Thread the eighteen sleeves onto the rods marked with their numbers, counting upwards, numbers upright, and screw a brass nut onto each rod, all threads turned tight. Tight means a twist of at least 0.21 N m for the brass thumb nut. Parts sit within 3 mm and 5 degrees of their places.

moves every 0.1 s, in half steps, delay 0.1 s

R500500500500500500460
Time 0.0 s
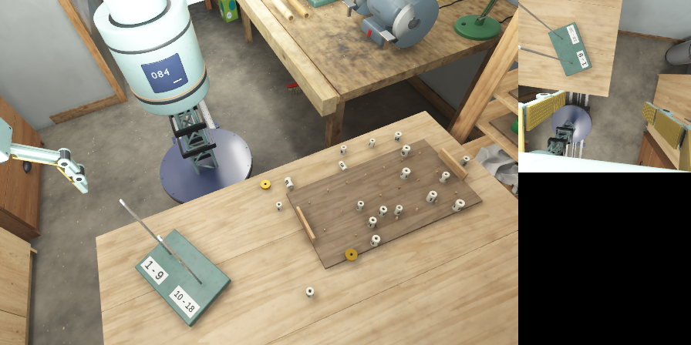C554 R371631335500600500407500464176e381446396

R505502503500500500460
R513504505500498500460
R530510513498496501460
R552516523496494501460
R575522532492490500460
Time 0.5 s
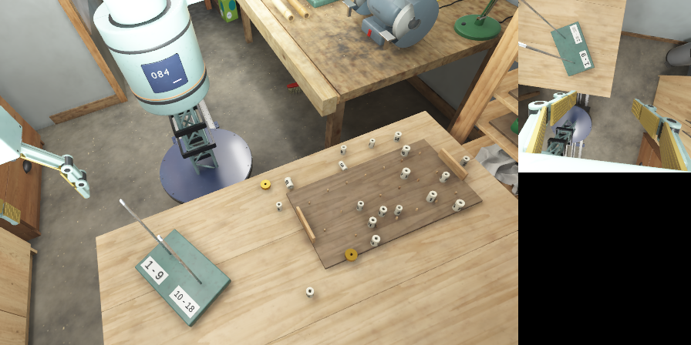C554 R376633337500600499407499462129e382446396

R592526536490488500460
R602528539488488499460
R608528538488486499460
R610528539486484497460
R611526535487484495466
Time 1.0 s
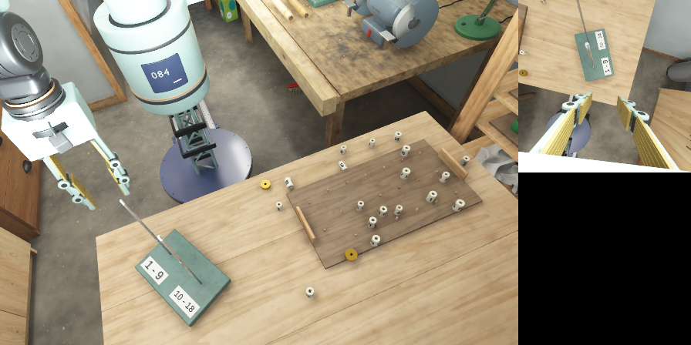C554 R405641348500599487413493451049e403445396

R611526533485486494500
R614524529485486494500
R627524528485486494500
R625522526483484492500
R619522520484484488500
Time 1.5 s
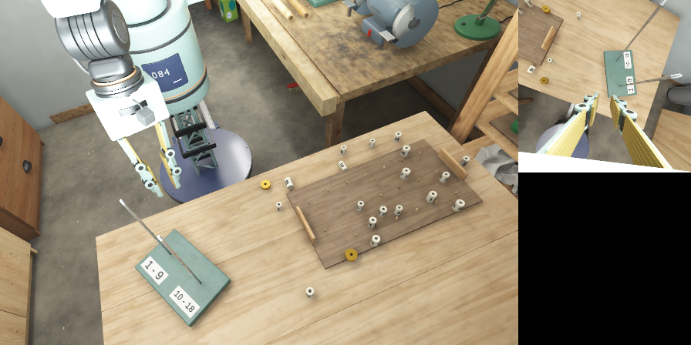C554 R432647355504597474419488442030e421448395

R619520518485484486500
R618520516485484484500
R620518514485486484500
R620518512486486482500
R621516510486486482500
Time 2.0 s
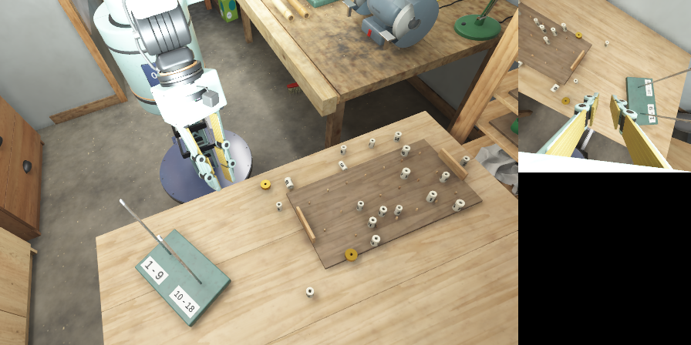C554 R468653360518590461427486434030e451459396

R618516505488486483500
R620516506488488481500
R620514504490488481500
R621512502490488481500
R622510498492490482500
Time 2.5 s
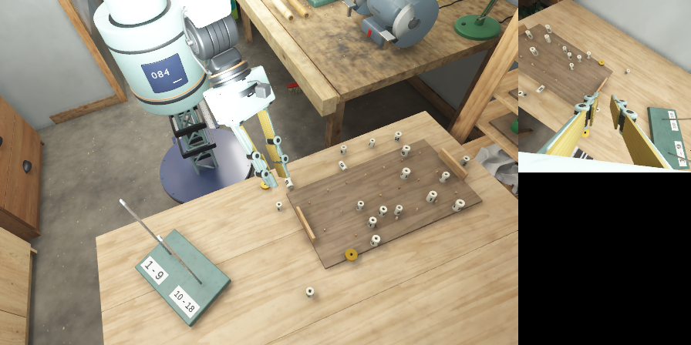C554 R500657362533583454432487428030e473469399

R620512498494490482500
R622510498494490484500
R622510498495492485500
R622510498497492485500
R620512498499492487500
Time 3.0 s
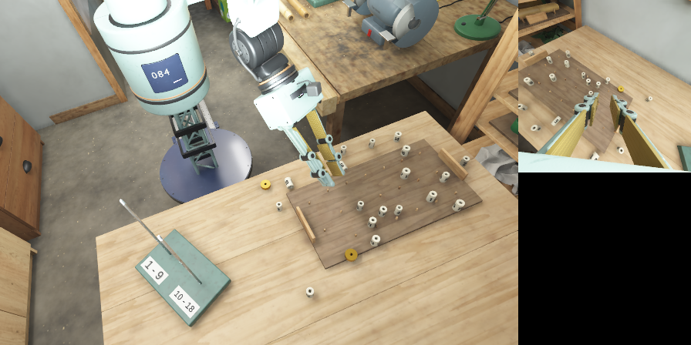C554 R529659362544576453435491425030e487476404

R620512498502492490500
R620510498504492493500
R620508498503492495500
R622510498503492495500
R620512498503494495500
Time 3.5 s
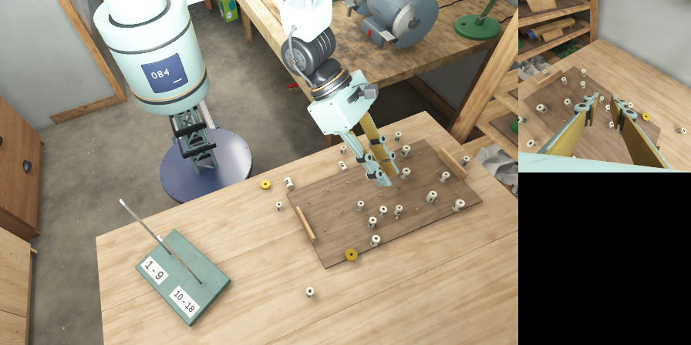C554 R565663362551575457439496420030e503484413

R618516497503494495500
R609524499503494495500
R593532497503494495500
R566536497
R538536497
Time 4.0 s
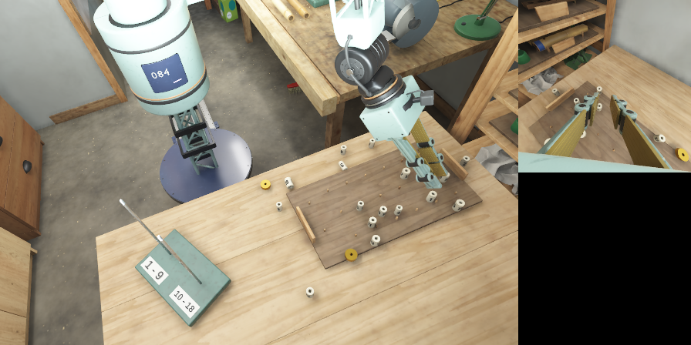C554 R590669362554575462442499418030e512493416

R515526497
R503514497
R501504496
hold
R500500498500498500500
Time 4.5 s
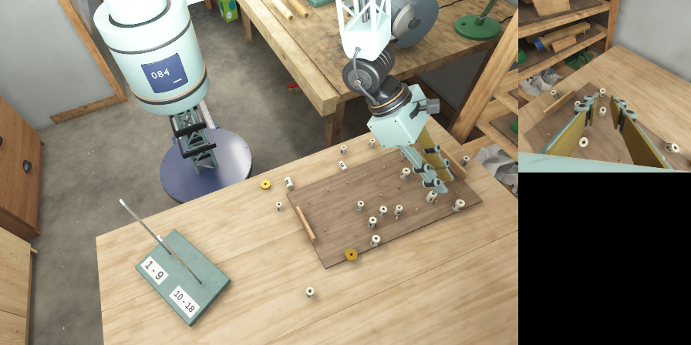C554 R593674361555574462443500418030e516499415

hold
hold
R500506500
R500514498
R500526498
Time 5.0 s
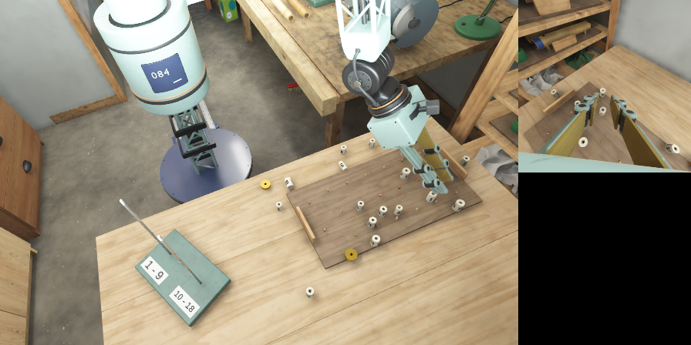C554 R593675361555574462443500417030e516500415

R500536498
R500544498
R500546500
R500538500
R500526500
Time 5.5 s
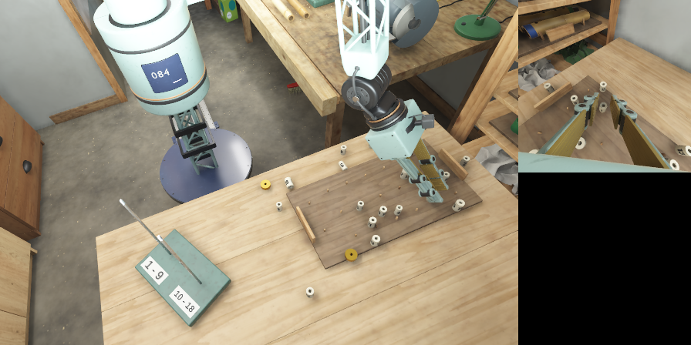C554 R593686361555574462443500417030e519510412

R500512500
R500506500
hold
hold
hold
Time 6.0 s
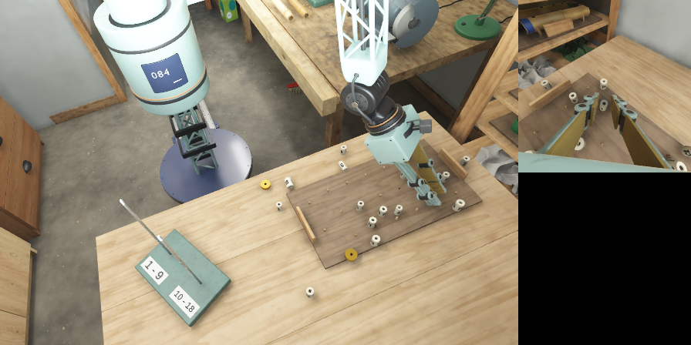C554 R594688361555574462443500418030e520512412

R500500500500500500470
hold
hold
hold
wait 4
R500490500
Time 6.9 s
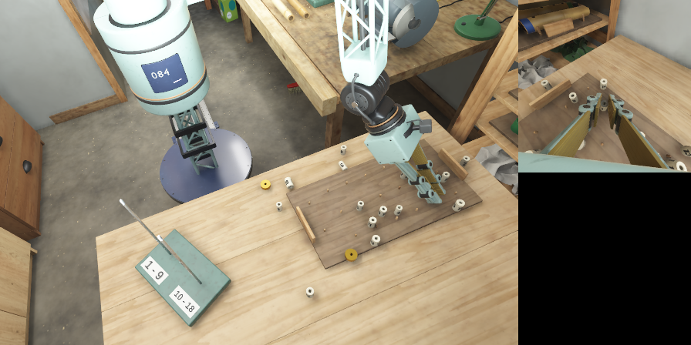C554 R594688361555574462443500417017e520512412

R500476500
R498452501
R492432498502502500500
R472422495501508502500
R451422490500512502500
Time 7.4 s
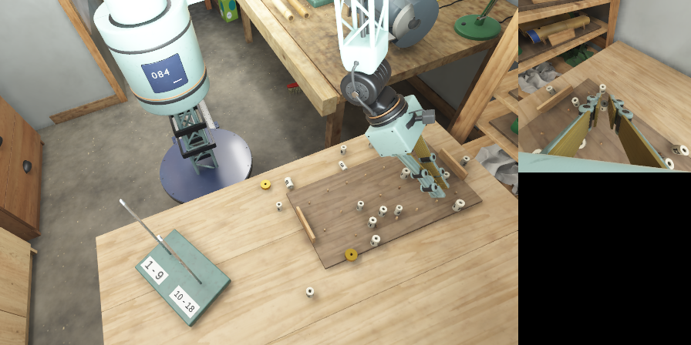C554 R592676361555574461442500418017e515499414

R427436487500514500500
R410450483500518500500
R402460481500522502500
R398462480500524502500
R396460479500526502500
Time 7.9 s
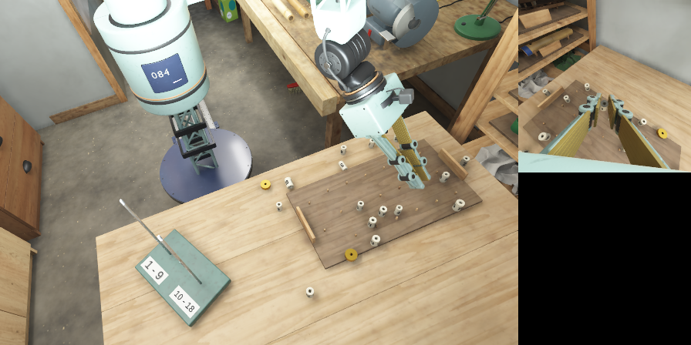C554 R570661357549574454431501428017e503483414

R396462479499526504500
R398462480499528504500
R398460480499530504500
R398460480499532504500
R396460479499532504500
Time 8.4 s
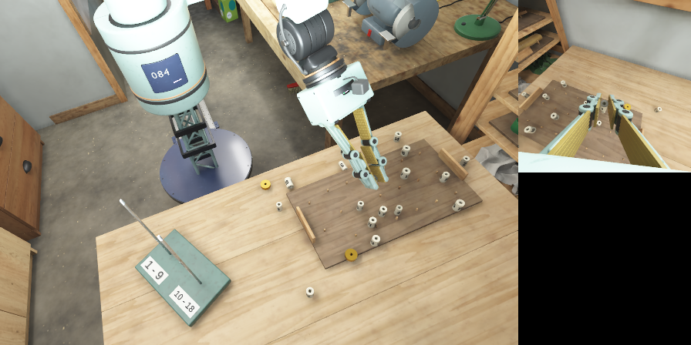C554 R545651352539574445417502444017e494473414

R395462481499534504500
R395462481499534504500
R398462480499534504500
R396462479499534504500
R396460479499534504500
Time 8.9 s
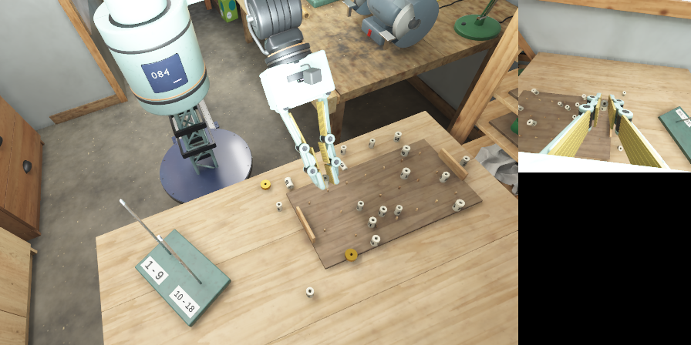C554 R517640347522574437405502469017e482461416

R395460481499534504500
R397462482499534506500
R397462482499534506500
R397460482499534504500
R396460479499532504500
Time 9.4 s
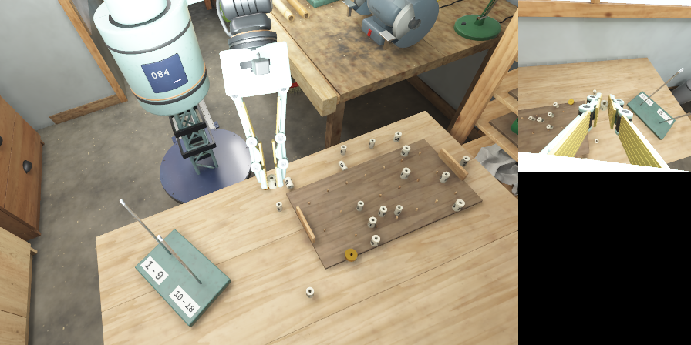C554 R487628342501575434400501499017e466449419

R395462481499532504500
R395462481499530504500
R395460481499528504500
R395460481499528504500
R396462479499526504500
